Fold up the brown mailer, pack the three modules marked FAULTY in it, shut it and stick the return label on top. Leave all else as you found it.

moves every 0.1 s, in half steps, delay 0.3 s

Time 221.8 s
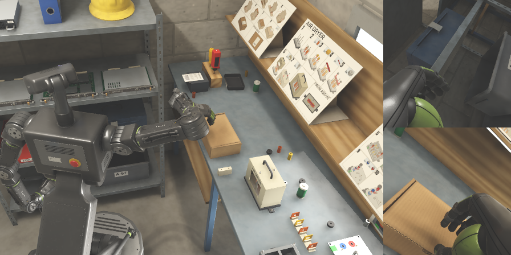C542 R532784576519598507592480532028t515526624i521569626m504570625r487567622l473572609e517717493 L328914574505567574441562448065t515493624i521413625m504413625r487413622l473411609e303823526

R453456506495468504500t501500500i500499500m500499500
R456460507498470505500t500499500m500499500
R472474506499482504500i500501500
hold
hold
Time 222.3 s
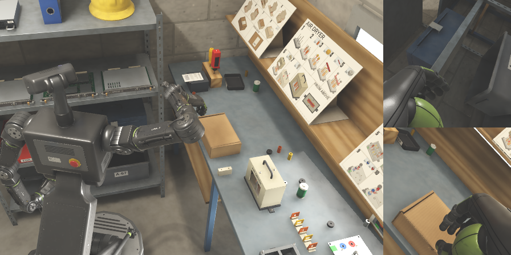C542 R519770577513599508579485559015t515533624i521561625m504564625r487563622l473565609e513713485 L328914574505567574441562448065t515493624i521413625m504413625r487413622l473411609e303823526

R501500502500500500500
hold
hold
hold
R501504502501500502500
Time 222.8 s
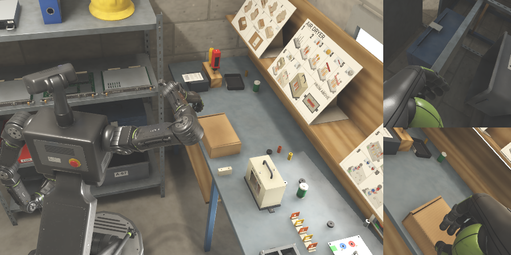C542 R516767578510599509574486565017t515531624i521562625m504563625r487563622l473565609e512713483 L328914574505567574441562448065t515493624i521413625m504413625r487413622l473411609e303823526

R500508500500500506500
R499510498501498508500e510522492
R500514500502498510500e516534490
R498520501500496513500e518542491
R494524502501494515500e521550493
R488526507502494516500e522552496
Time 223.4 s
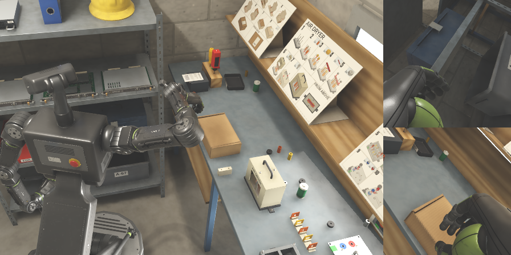C542 R516768577507599510574488566017t515531624i521562625m504563625r487563622l473565609e513715482 L328914574505567574442562448065t515493624i521413625m504413625r487413622l473411609e303823526

R481528513502490518500e522556503
R474530518501486521500e523560511
R465530526500482519500e526566520
R454528531502478518500e525566527
R445524537502472516500e522560537
